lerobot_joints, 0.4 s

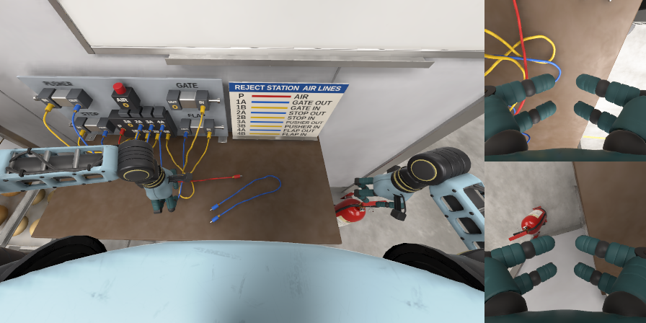R joints -38 51 25 131 55 -95 -55, 288 -386 131, 0 0 -100, 29 96 0, 20, tips 19 -18 109, 19 18 109, -19 18 109, -19 -18 109. L joints 80 72 -113 139 62 -73 81, 287 228 125, -1 2 -100, -99 -15 0, 20, tips 19 18 109, 19 -18 109, -19 -18 109, -19 18 109. Torso joints 835. Base. Head 1 62. Camera 116 1 676, 47 1 -88, 2 -100 0
{"right_j1.pos": -38.3, "right_j2.pos": 51.5, "right_j3.pos": 25.1, "right_j4.pos": 130.6, "right_j5.pos": 55.3, "right_j6.pos": -95.1, "right_j7.pos": -55.1, "right_grip.pos": 18, "right_thumb_x.pos": 18.6, "right_thumb_y.pos": -17.9, "right_thumb_z.pos": 109.1, "right_index_x.pos": 18.6, "right_index_y.pos": 17.9, "right_index_z.pos": 108.9, "right_middle_x.pos": -18.6, "right_middle_y.pos": 17.9, "right_middle_z.pos": 108.9, "right_ring_x.pos": -18.6, "right_ring_y.pos": -17.8, "right_ring_z.pos": 109.0, "left_j1.pos": 79.9, "left_j2.pos": 71.9, "left_j3.pos": -112.9, "left_j4.pos": 139.1, "left_j5.pos": 62.3, "left_j6.pos": -72.9, "left_j7.pos": 81.0, "left_grip.pos": 18, "left_thumb_x.pos": 18.6, "left_thumb_y.pos": 18.4, "left_thumb_z.pos": 109.2, "left_index_x.pos": 18.6, "left_index_y.pos": -18.0, "left_index_z.pos": 109.0, "left_middle_x.pos": -18.6, "left_middle_y.pos": -18.3, "left_middle_z.pos": 109.2, "left_ring_x.pos": -18.6, "left_ring_y.pos": 18.1, "left_ring_z.pos": 109.1, "t1.pos": 834.9, "forward.pos": 0.0, "left.pos": 0.0, "turn_left.pos": 0.0, "pan.pos": 1.3, "tilt.pos": 61.8}

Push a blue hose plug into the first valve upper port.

{"right_j1.pos": -38.5, "right_j2.pos": 51.3, "right_j3.pos": 25.4, "right_j4.pos": 130.8, "right_j5.pos": 55.4, "right_j6.pos": -95.2, "right_j7.pos": -55.1, "right_grip.pos": 18, "right_thumb_x.pos": 18.6, "right_thumb_y.pos": -18.4, "right_thumb_z.pos": 108.6, "right_index_x.pos": 18.6, "right_index_y.pos": 18.2, "right_index_z.pos": 109.1, "right_middle_x.pos": -18.6, "right_middle_y.pos": 18.2, "right_middle_z.pos": 109.1, "right_ring_x.pos": -18.6, "right_ring_y.pos": -18.3, "right_ring_z.pos": 109.1, "left_j1.pos": 64.4, "left_j2.pos": 46.5, "left_j3.pos": -112.9, "left_j4.pos": 133.1, "left_j5.pos": 47.2, "left_j6.pos": -74.5, "left_j7.pos": 130.7, "left_grip.pos": 18, "left_thumb_x.pos": 18.6, "left_thumb_y.pos": 18.3, "left_thumb_z.pos": 108.6, "left_index_x.pos": 18.6, "left_index_y.pos": -18.5, "left_index_z.pos": 108.9, "left_middle_x.pos": -18.6, "left_middle_y.pos": -18.0, "left_middle_z.pos": 109.0, "left_ring_x.pos": -18.6, "left_ring_y.pos": 18.0, "left_ring_z.pos": 109.2, "t1.pos": 834.2, "forward.pos": 0.0, "left.pos": 0.0, "turn_left.pos": 0.0, "pan.pos": 1.2, "tilt.pos": 61.8}
